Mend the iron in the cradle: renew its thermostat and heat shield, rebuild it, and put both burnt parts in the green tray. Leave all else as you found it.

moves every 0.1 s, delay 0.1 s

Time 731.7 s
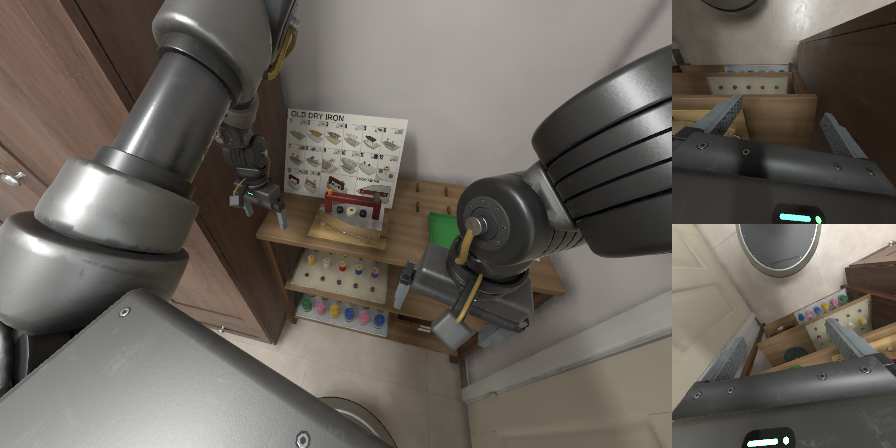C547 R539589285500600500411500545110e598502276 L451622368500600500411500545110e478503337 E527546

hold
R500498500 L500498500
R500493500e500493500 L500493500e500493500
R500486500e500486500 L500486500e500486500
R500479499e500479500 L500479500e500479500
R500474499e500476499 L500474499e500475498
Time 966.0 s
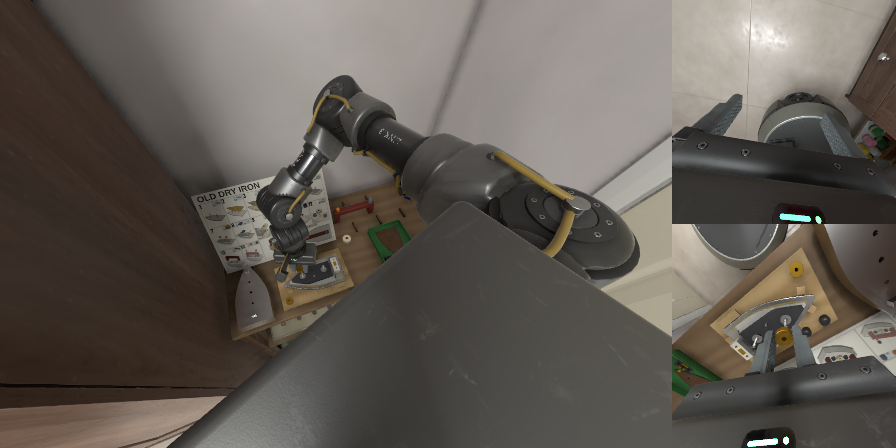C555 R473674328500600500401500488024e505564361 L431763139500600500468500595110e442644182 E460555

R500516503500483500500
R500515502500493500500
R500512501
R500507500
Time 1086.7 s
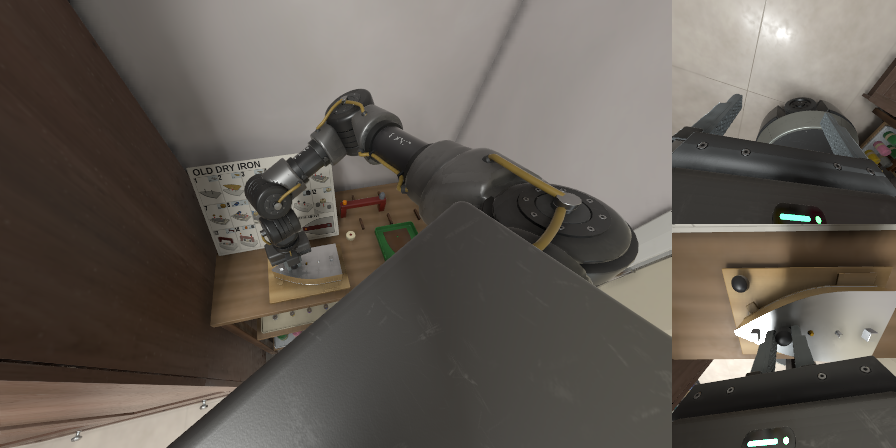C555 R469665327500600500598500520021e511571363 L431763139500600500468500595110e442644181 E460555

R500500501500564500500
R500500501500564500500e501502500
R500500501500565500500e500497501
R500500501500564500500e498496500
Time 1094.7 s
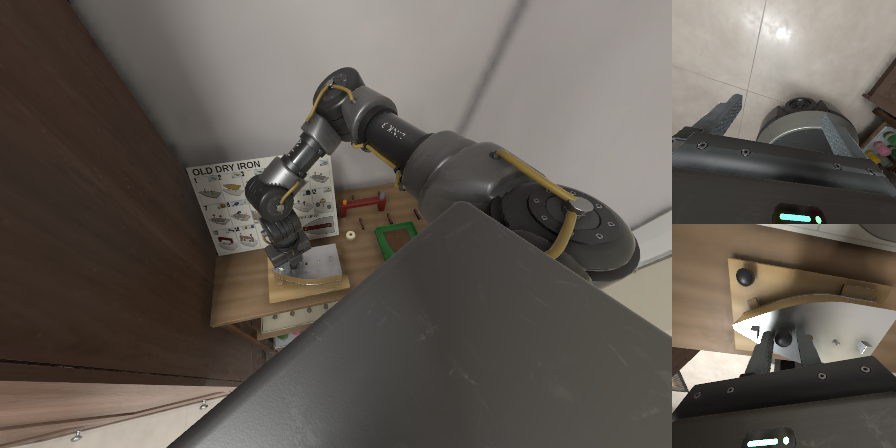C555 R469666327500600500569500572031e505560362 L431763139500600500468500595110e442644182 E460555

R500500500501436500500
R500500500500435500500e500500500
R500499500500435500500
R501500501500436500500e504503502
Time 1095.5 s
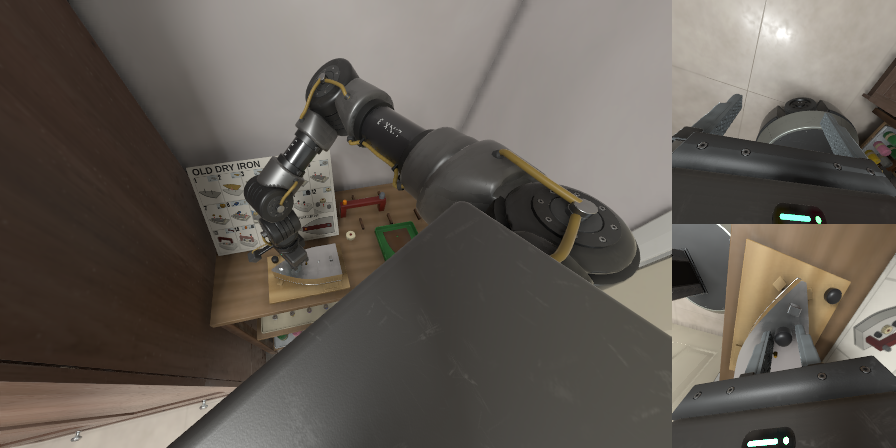C555 R469665327500600500417500555031e503557361 L432763139500600500468500595110e442644182 E460555

R501501500500436500500
R500500500500436500500
R500500500500439500500
R499499500500459500500
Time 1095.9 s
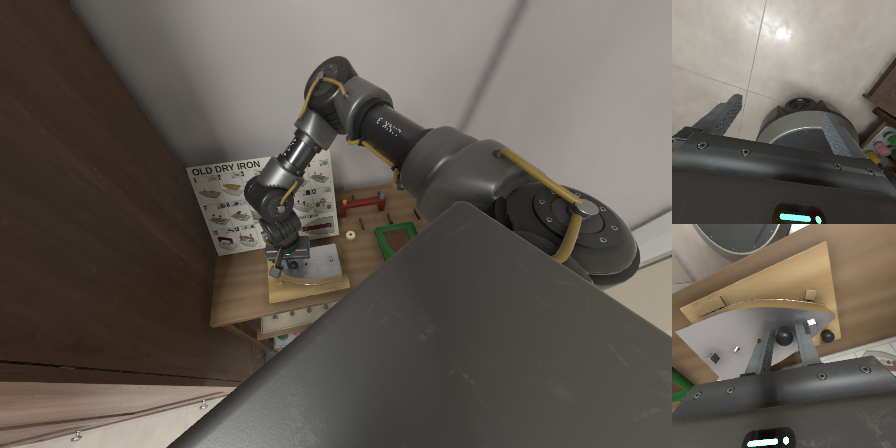C555 R469666327500600500404500473031e501556360 L431763139500600500468500595110e442644182 E460555

R500499500
hold
hold
hold
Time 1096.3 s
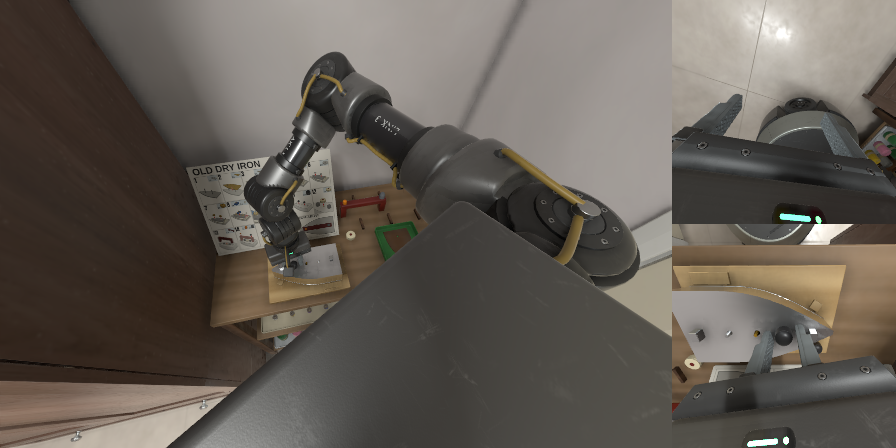C555 R469665327500600500409500458031e501555360 L431763139500600500468500595110e442644182 E460555

R500500500500524500485
R500500500500548500500e505508502
R501501500500563500500
R500501500500565500500
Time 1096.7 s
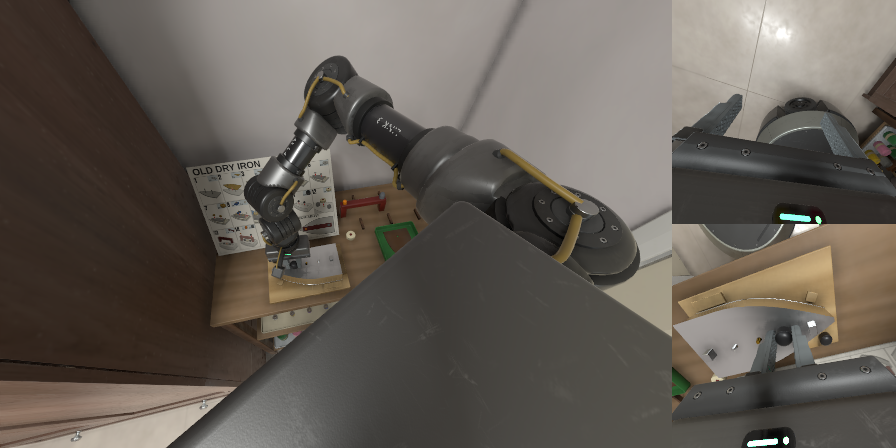C555 R469665327500600500400500508022e503557361 L432763139500600500468500595110e442644182 E460555

R500501500500565500500e507510503
R500501500500564500500
R500501500500565500500
R500501500500564500500
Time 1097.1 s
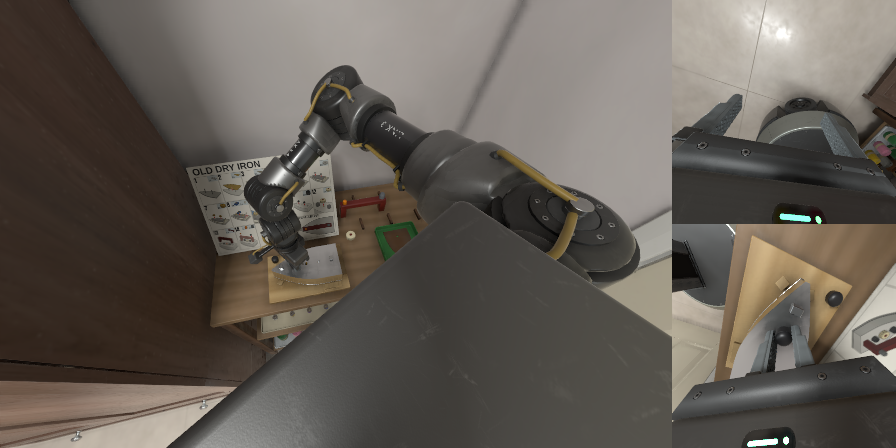C555 R469665327500600500443500582022e505562362 L431763139500600500468500595110e442644182 E460555

R500501500500565500500
R500501500500564500500e507510502
R500501500500564500500
R500501500500565500500
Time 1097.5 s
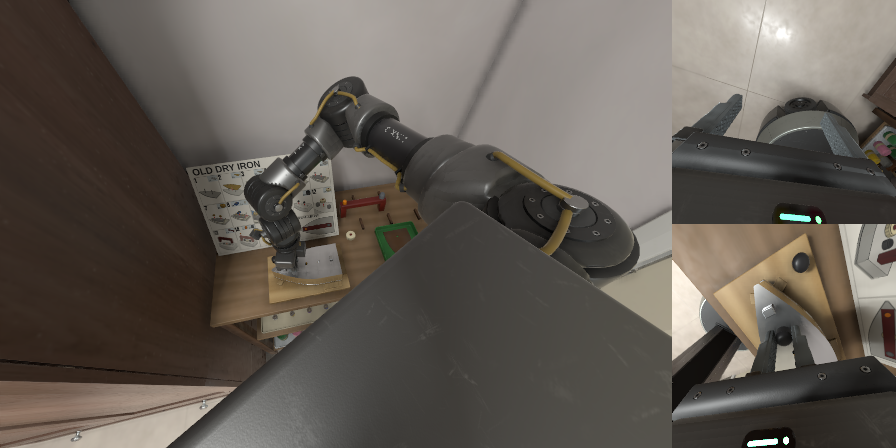C555 R469666327500600500526500596022e508566363 L431763139500600500468500595110e442644182 E460555

R500501500500565501500
R500501501500565501500e506509501
R500501501500565500500
R500501501499564500500
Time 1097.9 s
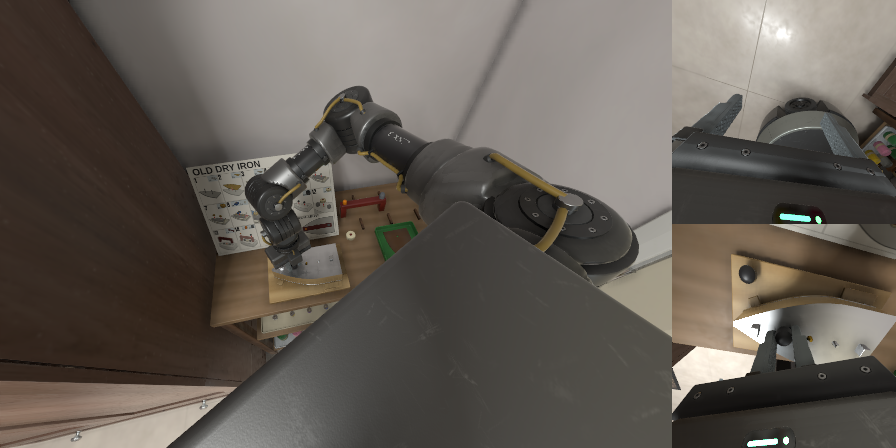C555 R469665327500600500591500541022e510570363 L431763139500600500468500595110e442644182 E460555

R500501501499564500500e504505500
R500501501500564500500e500499500
R500501501500565500500
R500501501500565500500e501502500
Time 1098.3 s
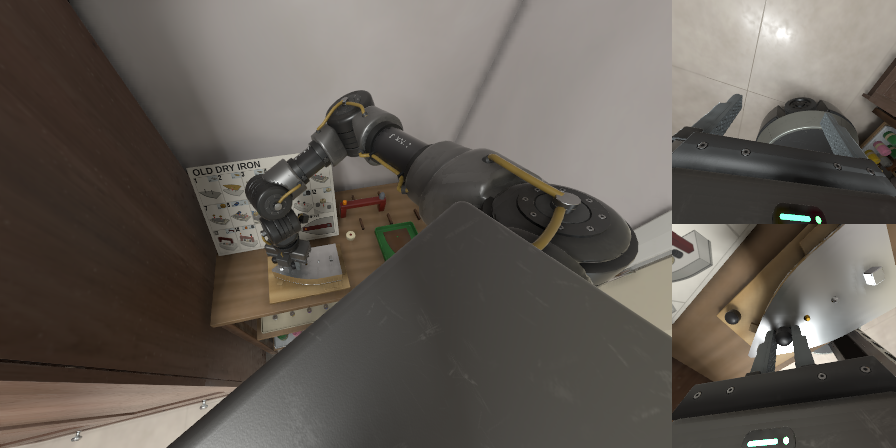C555 R469666327500600500590500456022e511572363 L431763139500600500468500595110e442644182 E460555

R500501501500564500500e498497500
R500501501500564500500
R501501501500564500500e502504500
R501501501500565500500e499498500
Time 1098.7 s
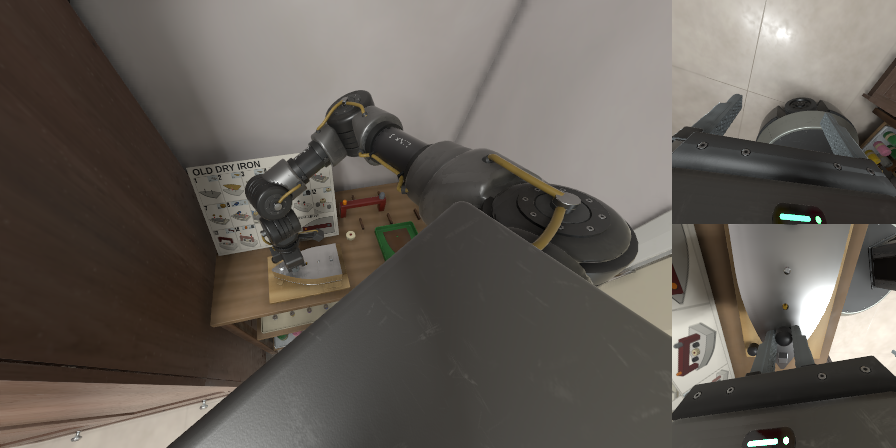C555 R469666327500600500525500403022e511572363 L431763139500600500468500595110e442644182 E460555

R501501500499565500500
R501501500499557500510
R501501500499516500500e501501500
R501501500500471500500
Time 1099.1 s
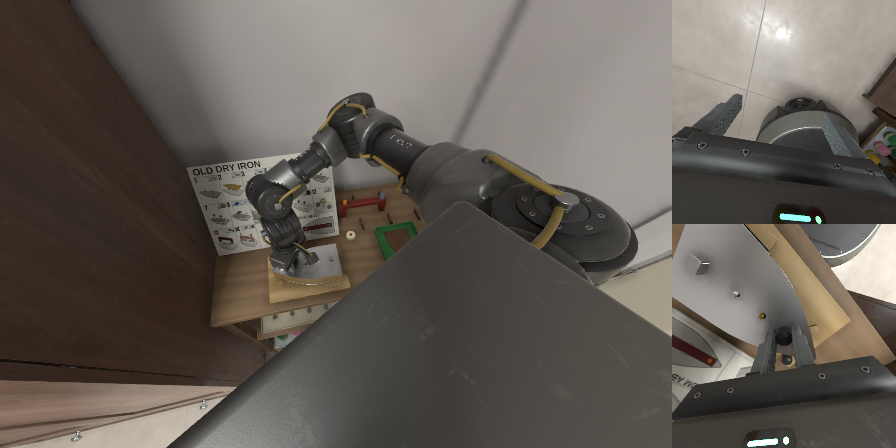C555 R469666327500600500460500408032e512572363 L431763139500600500468500595110e442644181 E460555

R500500500500443500500
R499499500500436500500e494489500
R499499500500435500500
R500500500500435500500
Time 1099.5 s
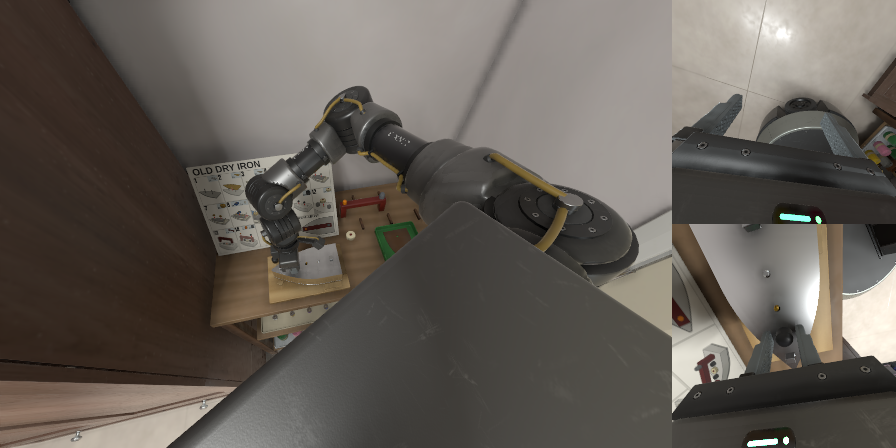C555 R469666327500600500539500408032e509568363 L432763139500600500468500595110e442644182 E460555

R500500500500435500500e494490499
R500500500500435500500
R500500500500435500500e493487499
R501500500500436500500
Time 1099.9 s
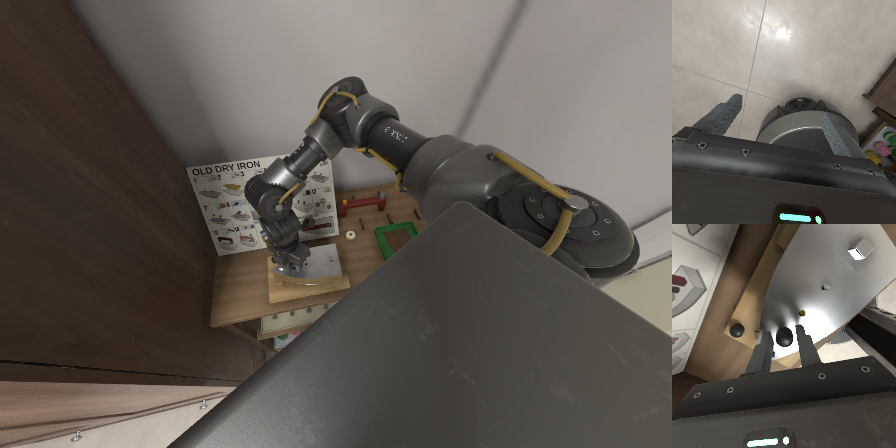C555 R469666327500600500596500472032e507564362 L431763139500600500468500595110e442644182 E460555

R500500500500436501500
R500499499500435501500e493488498
R501500500500436500500
R500499500501436500500
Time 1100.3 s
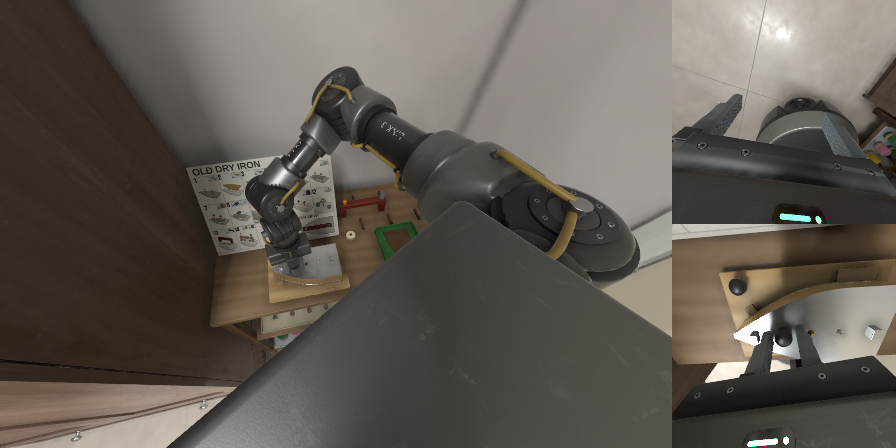C555 R469666327500600500583500555032e504559362 L431763139500600500468500595110e442644182 E460555

R500500500500436500500e498498499
R499500500500436500500
R500500501500436500500e501502500
R500500500500435501500
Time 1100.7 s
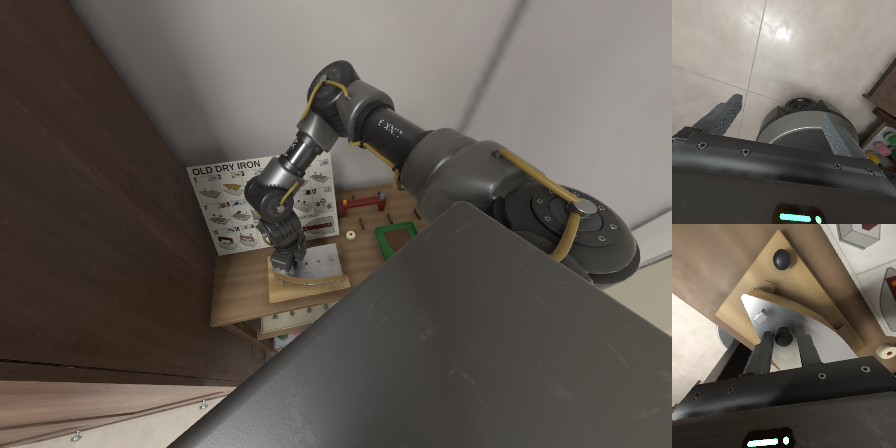C555 R469666327500600500511500599032e503558361 L431763139500600500468500595110e442644182 E460555

R501500500500435500500
R500500500500435500500e500500500
R500499500500435500500e503504501
R500500500500436500500
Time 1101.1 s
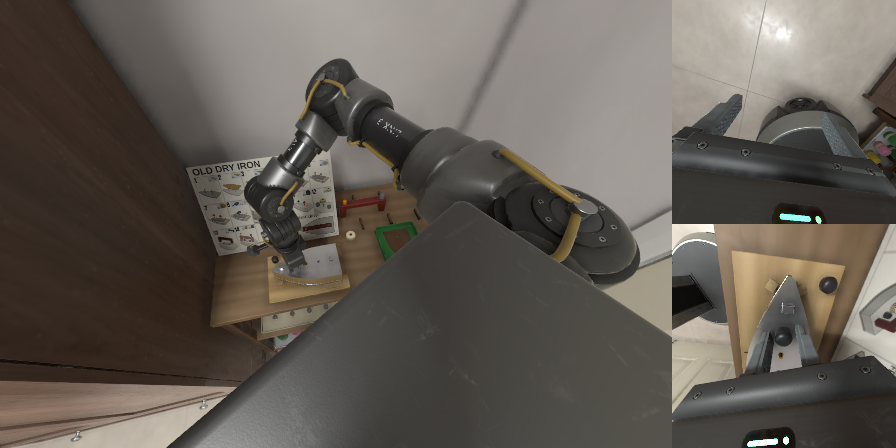C555 R469666327500600500430500572032e504558362 L432763139500600500468500595110e442644182 E460555

R500500500500436500500e500500500
R500500500500435500500
R500500500500436500500
R500500500500444500485
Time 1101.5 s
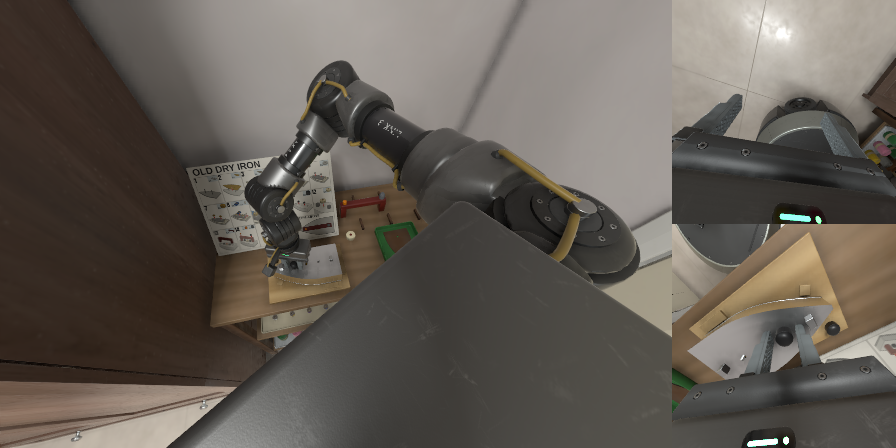C555 R469666327500600500400500493032e502557361 L431763139500600500468500595110e442644181 E460555

R500500500500484500500
R501500500500530500500
R500500500500558500500
R500500500500564500500
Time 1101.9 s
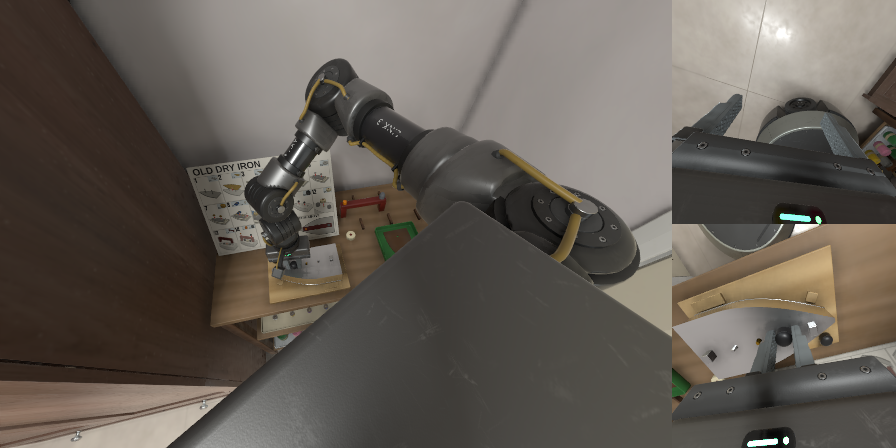C555 R469666327500600500400500509022e503559361 L432763139500600500468500595110e442644181 E460555

R500500500500565500500
R500500500500564500500
R500500500500564500500e506509502
R500500500500564500500
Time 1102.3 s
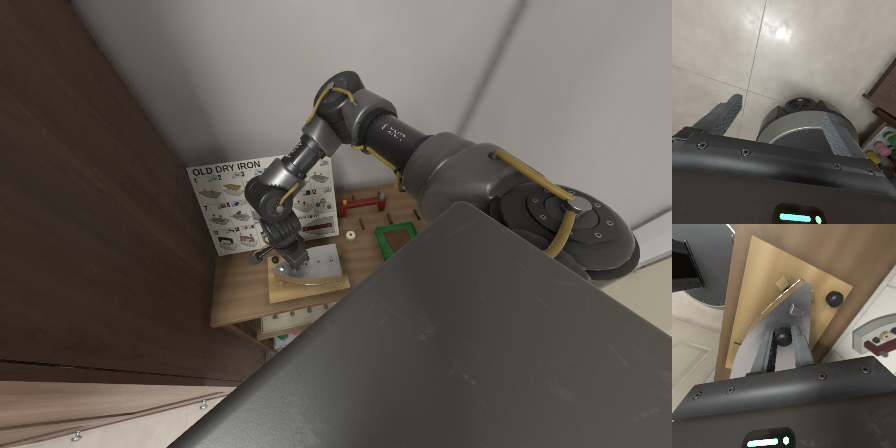C555 R469666327500600500443500582022e506563362 L431763139500600500468500595110e442644182 E460555

R500500500500564500500
R500500500500565500500
R500500500500565500500
R500500500500564500500e506509501
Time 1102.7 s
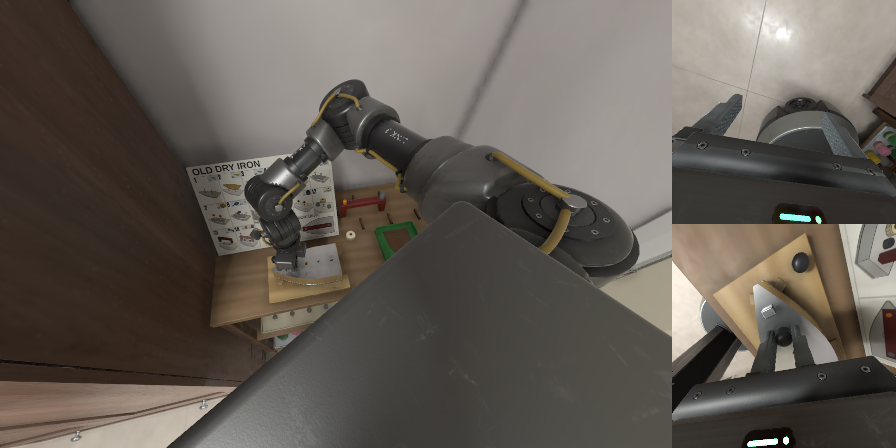C555 R469666327500600500527500596022e509568363 L431763139500600500468500595110e442644182 E460555

R500500500500564500500
R500499500500565500500
R500499500500564500500
R500499500500564500500e502501501
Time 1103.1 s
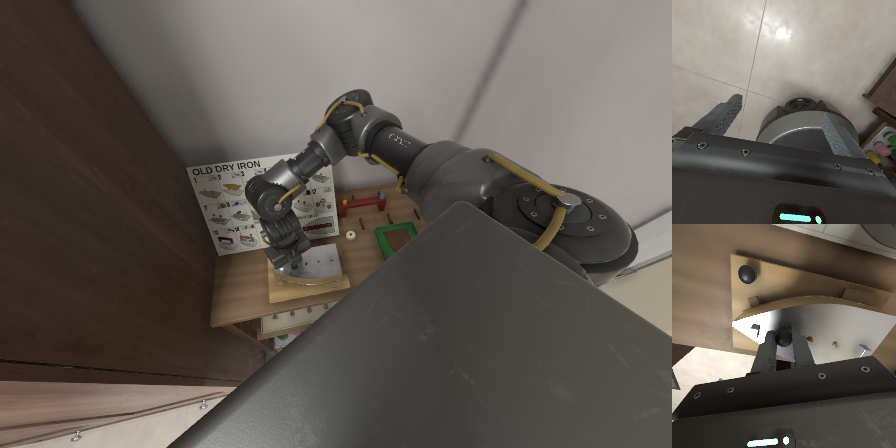C555 R469666327500600500591500542022e511572362 L432763139500600500468500595110e442644182 E460555

R500499501500565500500e499495501
R500499501500565500500
R500499500500565500500e502500501
R500500500500488500500e499499500
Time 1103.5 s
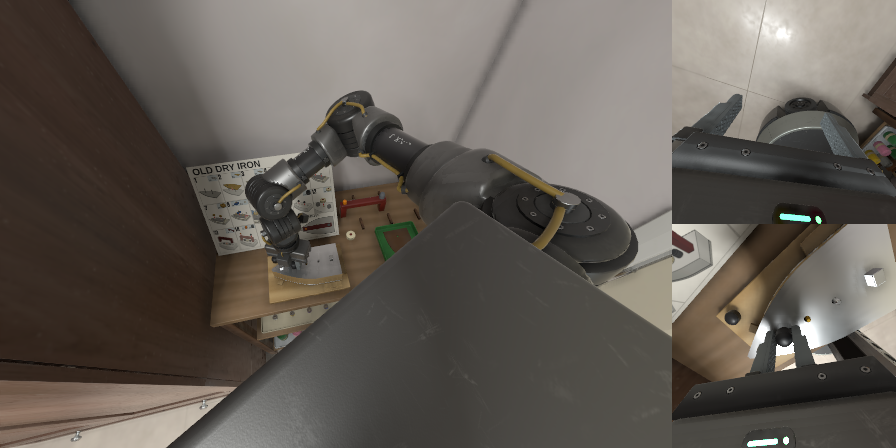C555 R469666327500600500590500457022e511572363 L432763139500600500468500595110e442644182 E460555

hold
hold
hold
hold
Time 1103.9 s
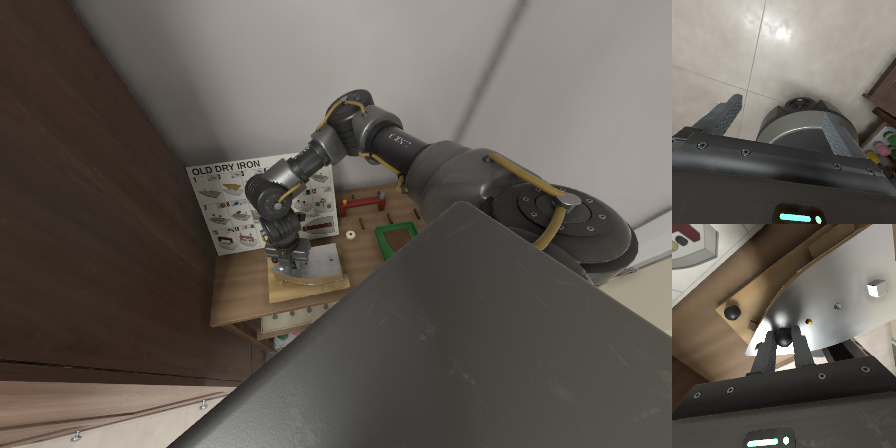C555 R469666327500600500599500488021e511571363 L431763139500600500468500595110e442644182 E460555

R500500499500523500490
R500500499500542500500e497497499
R500500499500537500500
R500500499500517500500
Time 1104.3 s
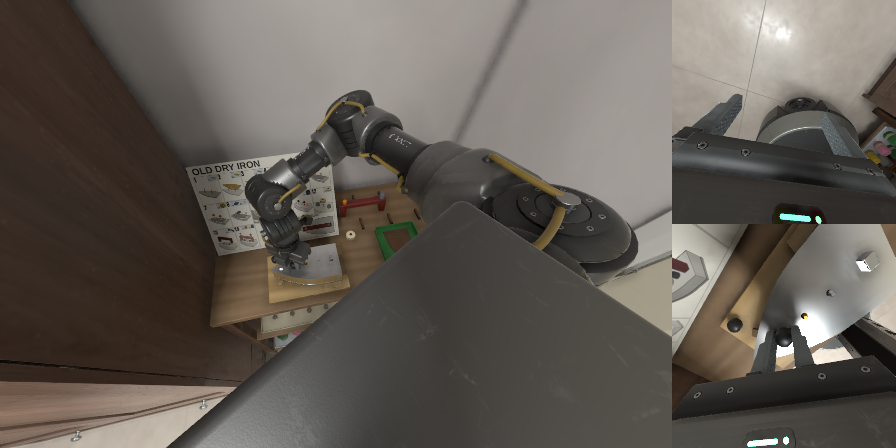C555 R469666327500600500588500453021e510570363 L431763139500600500468500595110e442644182 E460555

hold
hold
hold
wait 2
R499500499499522500505e500500500
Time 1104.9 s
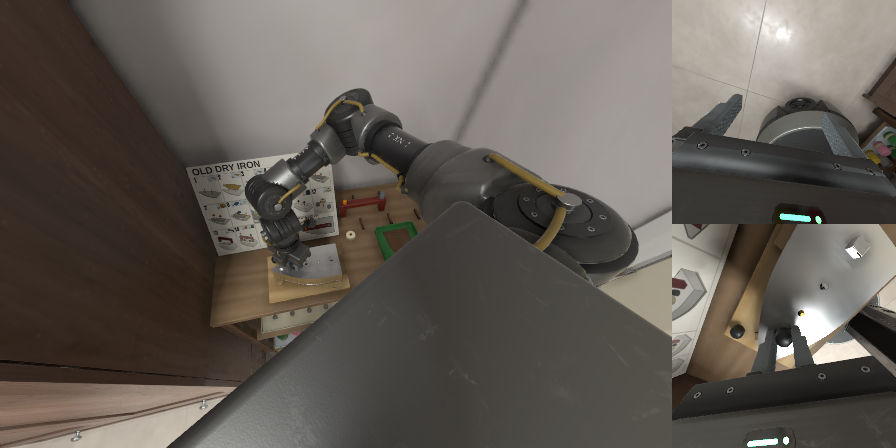C555 R469666327500600500586500449021e510570363 L431763139500600500468500595110e442644182 E460555

R499500499499542500500
R500500500500498500500
hold
hold
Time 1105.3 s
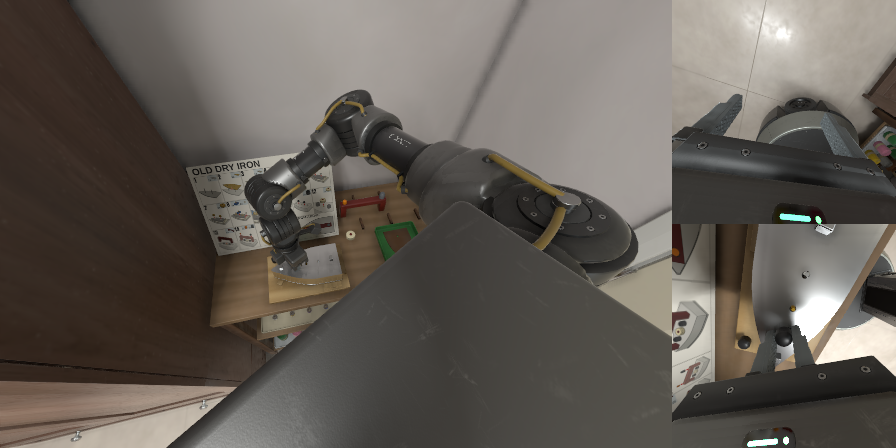C555 R469666327500600500580500439021e510570363 L431763139500600500468500595110e442644182 E460555

hold
hold
R500500500500523500490
R500500500500542500500
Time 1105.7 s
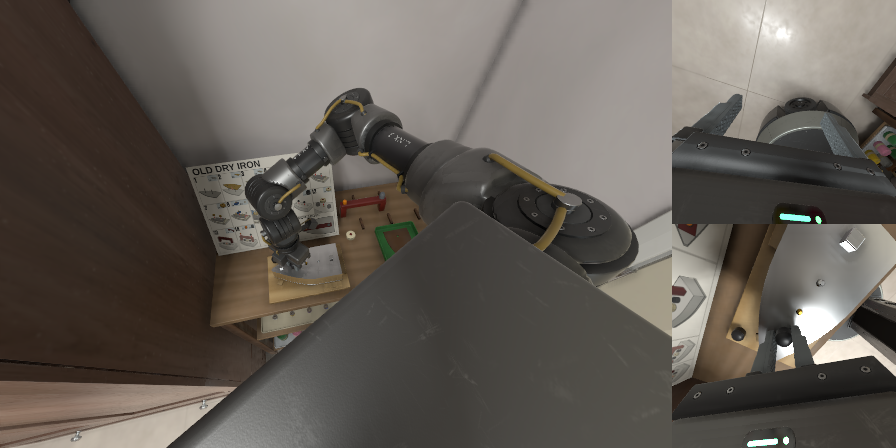C555 R469666327500600500582500443021e510571363 L431763139500600500468500595110e442644182 E460555

R500500500500538500500
R500500500500518500500
hold
hold
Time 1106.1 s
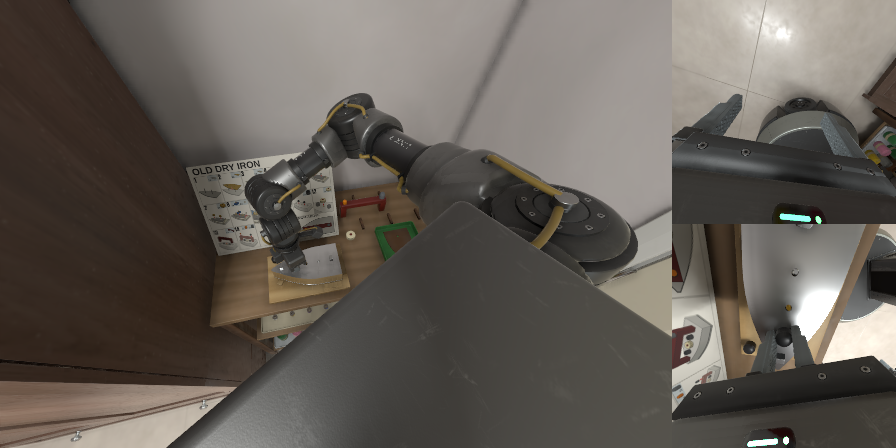C555 R469666327500600500554500416021e511572363 L431763139500600500468500595110e442644182 E460555

hold
hold
R500500500500501500512
hold
hold
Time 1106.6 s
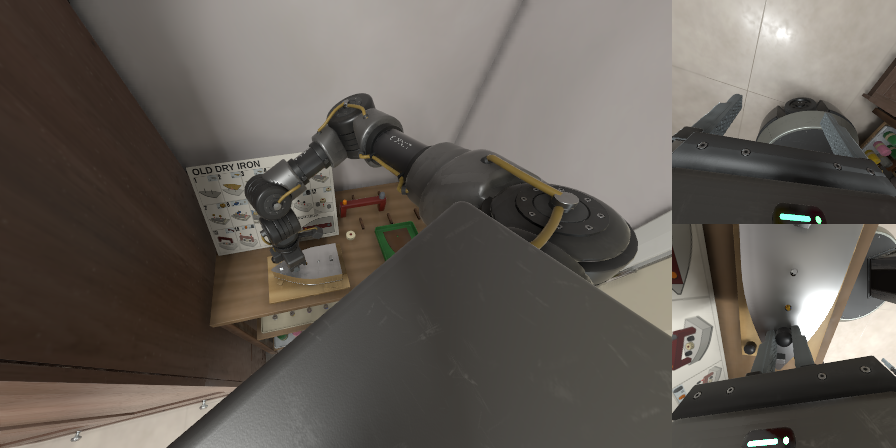C555 R469666327500600500554500416033e511572363 L431763139500600500468500595110e442644182 E460555

hold
hold
hold
R500494500500491500500e497490501
R499488500500480500505e492476502
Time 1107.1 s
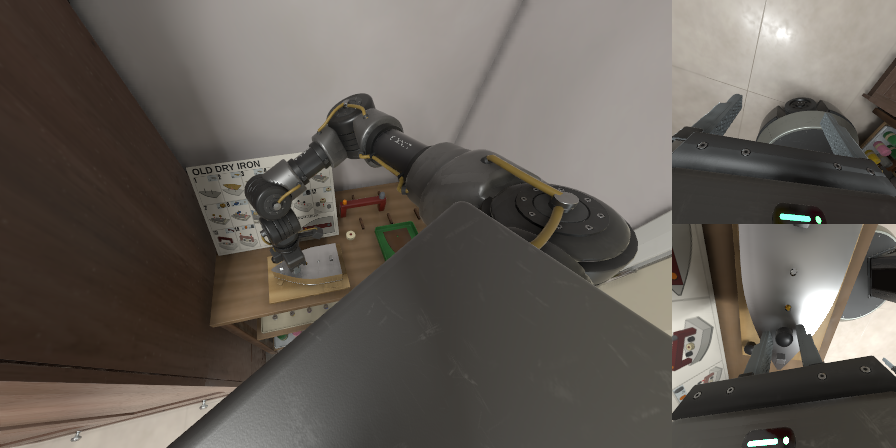C555 R469665327500600500556500417033e511572363 L431763139500600500468500595110e442644182 E460555

R498482501500465500500e492470503
R496480503500454500500e494473502
R488480508500447500500e492474500
R478483513500446500500
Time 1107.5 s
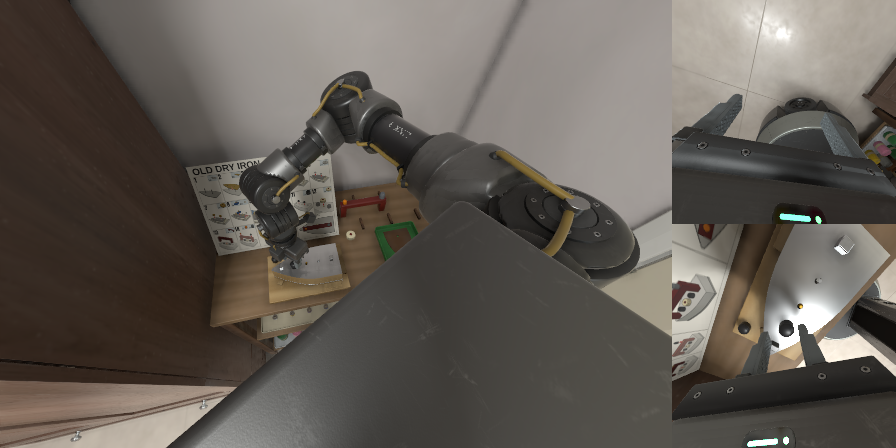C555 R467658329500600500592500460038e508561363 L431763139500600500468500595110e442644182 E460555

R470490518500446500500
R466498520500446500500
R469508518500445500500
R476516515500447500500e481500489
